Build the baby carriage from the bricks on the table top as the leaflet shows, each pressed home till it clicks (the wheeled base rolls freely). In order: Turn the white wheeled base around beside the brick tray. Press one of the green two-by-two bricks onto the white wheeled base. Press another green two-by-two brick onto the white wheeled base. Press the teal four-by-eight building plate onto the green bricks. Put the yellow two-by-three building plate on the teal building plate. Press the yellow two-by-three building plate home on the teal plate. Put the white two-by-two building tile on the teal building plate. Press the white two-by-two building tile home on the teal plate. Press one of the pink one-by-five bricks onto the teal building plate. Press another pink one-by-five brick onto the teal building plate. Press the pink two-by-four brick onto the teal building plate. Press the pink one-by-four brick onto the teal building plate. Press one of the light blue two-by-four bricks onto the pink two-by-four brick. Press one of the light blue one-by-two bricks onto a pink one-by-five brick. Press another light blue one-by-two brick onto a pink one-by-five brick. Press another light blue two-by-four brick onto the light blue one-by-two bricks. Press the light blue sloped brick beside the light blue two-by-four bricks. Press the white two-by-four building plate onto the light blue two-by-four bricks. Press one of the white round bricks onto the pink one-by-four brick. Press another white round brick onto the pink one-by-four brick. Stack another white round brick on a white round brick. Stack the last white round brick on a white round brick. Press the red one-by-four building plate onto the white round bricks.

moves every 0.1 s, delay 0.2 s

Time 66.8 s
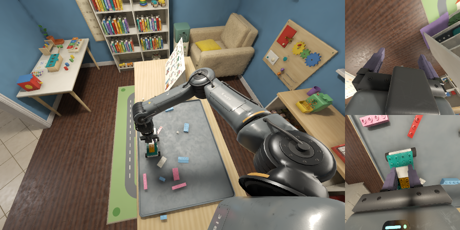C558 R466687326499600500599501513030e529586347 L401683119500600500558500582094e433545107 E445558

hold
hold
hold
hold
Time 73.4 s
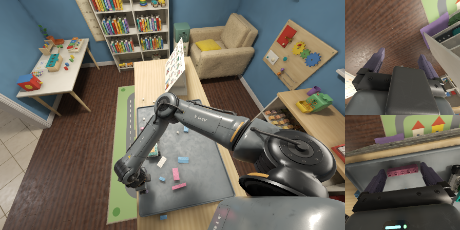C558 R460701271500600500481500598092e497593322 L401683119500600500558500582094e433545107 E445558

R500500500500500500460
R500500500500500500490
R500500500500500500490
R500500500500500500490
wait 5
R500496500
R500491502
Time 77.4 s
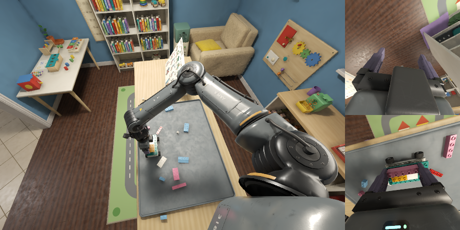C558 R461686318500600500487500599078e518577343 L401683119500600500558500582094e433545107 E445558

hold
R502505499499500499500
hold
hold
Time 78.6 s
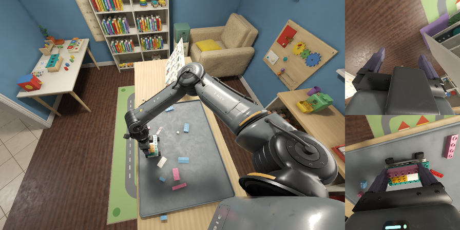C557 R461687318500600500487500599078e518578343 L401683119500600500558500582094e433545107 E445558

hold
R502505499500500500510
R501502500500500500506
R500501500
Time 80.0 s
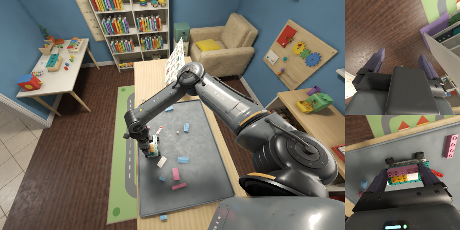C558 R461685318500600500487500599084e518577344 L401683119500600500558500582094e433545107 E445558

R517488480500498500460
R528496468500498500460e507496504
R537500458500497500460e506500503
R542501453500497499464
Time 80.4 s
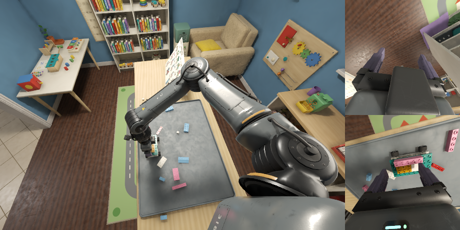C558 R469680310500600500485499599067e521574346 L401683119500600500558500582094e433545107 E445558

R545504450499496499500
R545507449499496500500
R545515450500496500500
R543523451500496500500e480530481
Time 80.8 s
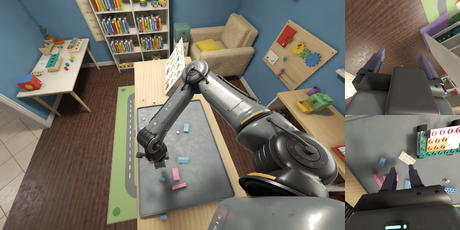C558 R488682288500600500479500598031e521579345 L401683119500600500558500582094e433546107 E445558

R539526455500497500500
R533524463500498500500
R522516477500498499500
R510508489
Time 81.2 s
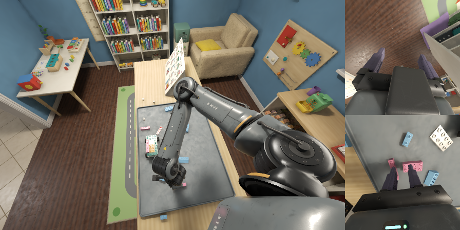C558 R505692268500600500475499597031e513593336 L401683119500600500558500582094e433546107 E445558

R503503497
R501501499
hold
hold
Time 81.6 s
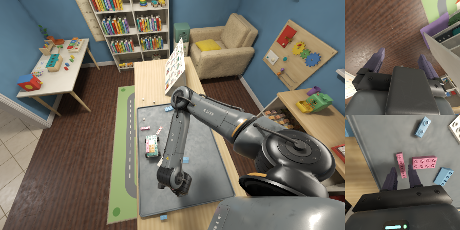C558 R508694265500600501474500596031e512596334 L401683119500600500558500582094e433546107 E445558

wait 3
R500505500
R500510500
R500513499
R500513500500500500469
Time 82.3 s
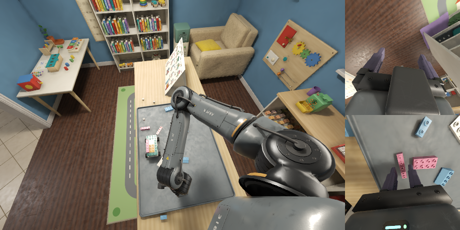C558 R508696265500600500474500596031e513598334 L401683119500600500558500582094e433546107 E445558

R500509500
R500504500
R500501500
hold
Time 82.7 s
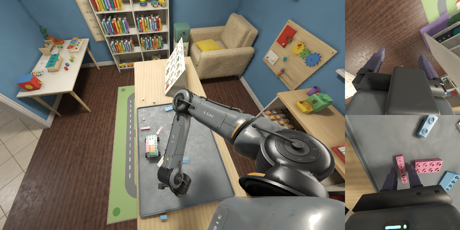C558 R508700265500600500474500596023e513600333 L401683119500600500558500582094e433546107 E445558

hold
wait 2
R500497500
R499492501500501500500
R496482506500505500500
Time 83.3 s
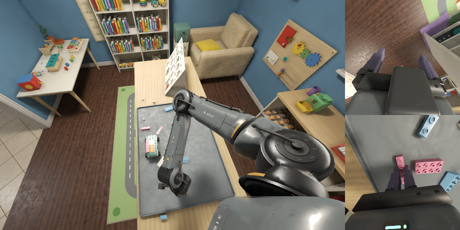C558 R508700265500600500474500596014e513600333 L401683119500600500558500582094e433546107 E445558

R492472512500511500500
R486465523500520500500
R480465532500528500500e516466522
R476472537500533500500e521469522
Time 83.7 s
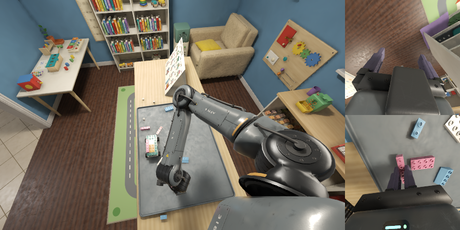C558 R505690269500600500486500599014e516591339 L401683119500600500558500582094e433546107 E445558

R475482540500536500500e524476518
R475492540500537500500e524486514
R474498541500536500500
R474500541500536500500
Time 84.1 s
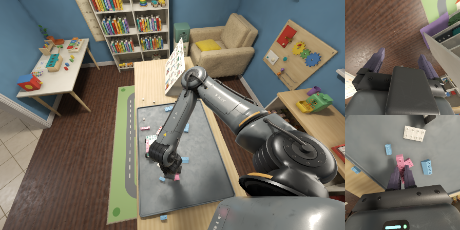C558 R495679286500600500537500593014e526580347 L401683119500600500558500582094e433545107 E445558

R474500541500536500500
R474500540501536500500
R475500539501535500500
R478501535500531501500
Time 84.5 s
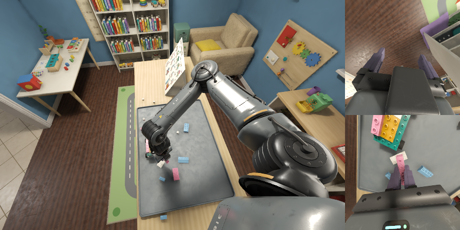C558 R483679304500600500581500558014e532579349 L401683119500600500558500582094e433546107 E445558

R482502529500526501500e500499500
R488504518501517500500
R494505509501508500500
R498504503
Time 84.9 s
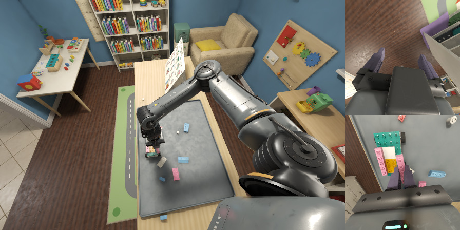C558 R474680319500600500598500518014e532579349 L401683119500600500558500582094e433546107 E445558

hold
R500500500500500500500
hold
hold
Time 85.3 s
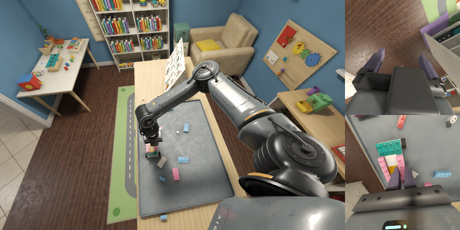C558 R473682320500600501599500513014e532580349 L401683119500600500558500582094e433546107 E445558

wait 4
R500503500
R499507500
R499507499
R500504499
R500502500
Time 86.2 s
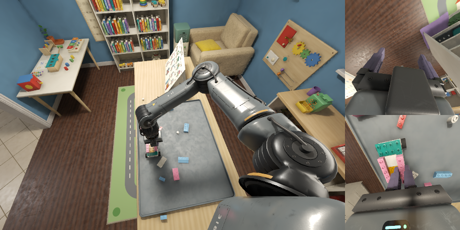C558 R473683320500600501599500513014e531581349 L401683119500600500558500582094e433546107 E445558

R499502500
R499502500
R500502500
R501504500
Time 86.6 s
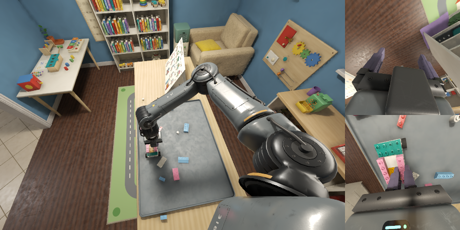C558 R473685320500600501599500514014e531582348 L401683119500600500558500582094e433546107 E445558

R501505500499501500500
R501505499
hold
hold
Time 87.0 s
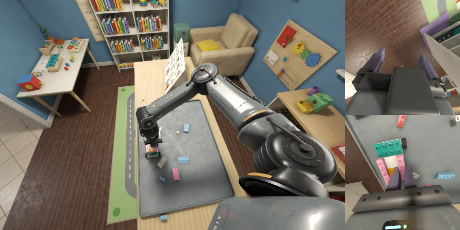C558 R473685320500600500599500513014e531582348 L401683119500600500558500582094e433546107 E445558

hold
hold
R502507499
R502509499
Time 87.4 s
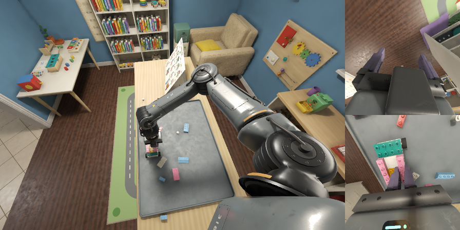C558 R473685320500600500599500513014e531582348 L401683119500600500558500582094e433546107 E445558

R502509498500500499500
hold
hold
R501504499500500500510
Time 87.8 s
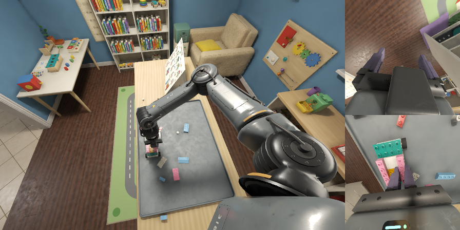C557 R473686320500600500599500513014e531583348 L401683119500600500558500582094e433546107 E445558

R500502500500500500506
R500501500
hold
hold
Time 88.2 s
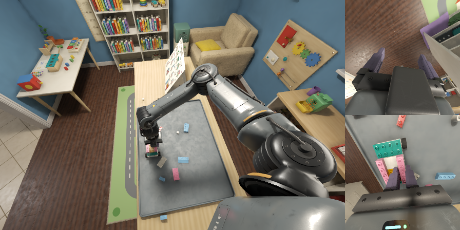C558 R473686320500600500599500513024e531583348 L401683119500600500558500582094e433546107 E445558

hold
hold
hold
hold
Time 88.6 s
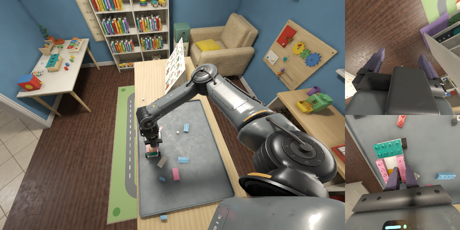C558 R473686320500600500599500513020e531583348 L401683119500600500558500582094e433546107 E445558

hold
hold
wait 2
R501497500
R501492499501500500527
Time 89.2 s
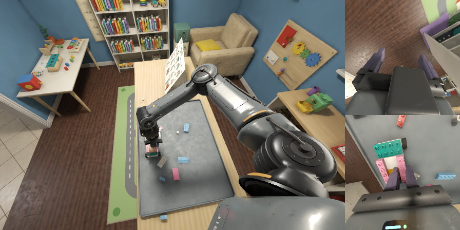C558 R473686320500600500599500513020e531583348 L401683119500600500558500582094e433546107 E445558

R503484496
R507479491500500500500
R516484481
R525494469e505498502
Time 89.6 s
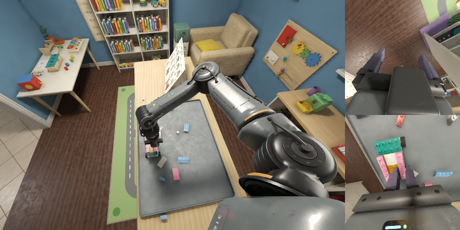C558 R475680318500600500599500513030e533580350 L401683119500600500558500582094e433546107 E445558

R532506459500499500500
R537516454
R538525452
R537529453500499500500
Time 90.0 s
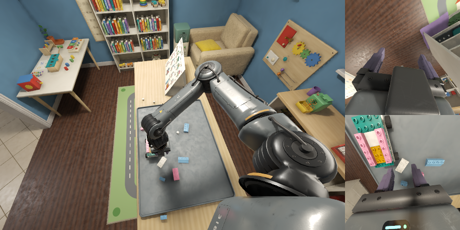C558 R488681301500600500599500514047e535583349 L401683119500600500558500582094e433546107 E445558

R531526459e490526489
R524521469e492521491
R515514482e496514494
R507507492
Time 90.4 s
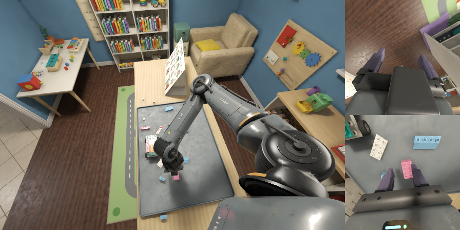C558 R502693283499600501599500515047e531595345 L401683119500600500558500582094e433546107 E445558

R502502498
hold
hold
hold
hold
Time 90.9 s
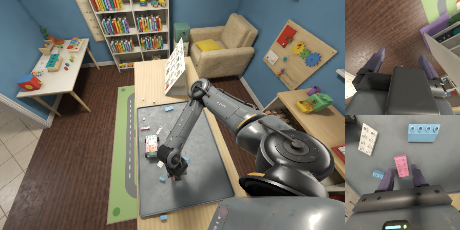C558 R504694281500600500599500515047e530596344 L401683119500600500558500582094e433546107 E445558

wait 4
R499500500
hold
hold
hold
R500505500
R499511500
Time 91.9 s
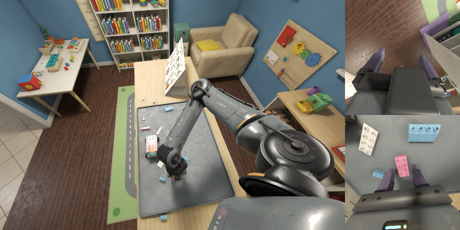C558 R504694281500600500599500515047e530596344 L401683119500600500558500582094e433546107 E445558

R500514500
R500514500500499500460
R500510500500499500460
R500505500500500500460
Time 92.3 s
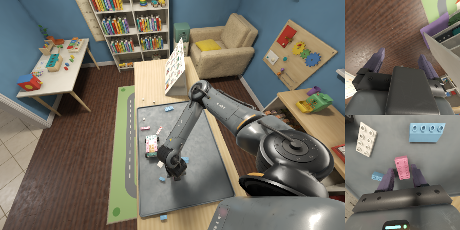C558 R503699281500600500599500515047e531599343 L401683119500600500558500582094e433546107 E445558

hold
R500500500500500500467
hold
hold
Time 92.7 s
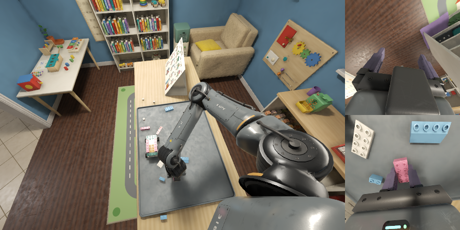C558 R503701281500600501599500515030e531600342 L401683119500600500558500582094e433546107 E445558

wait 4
R499497502500498500500
R496493506500495500500
R489484516500487500500
R481473526500479500500
